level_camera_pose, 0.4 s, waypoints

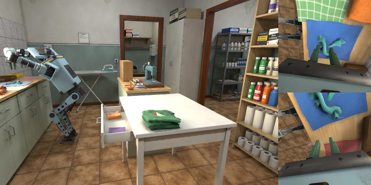R -1583 200 2174, 0 100 0, -99 0 -16, 31. L -1548 199 1948, -1 100 1, -99 -1 -15, 30. Base. Camera 1291, 0 25 97, 100 -1 0
R104550793500600500401500484031 L113550737499600501401499485030 B500500500

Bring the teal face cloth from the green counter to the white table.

R105550793500600500401500485031 B530480547
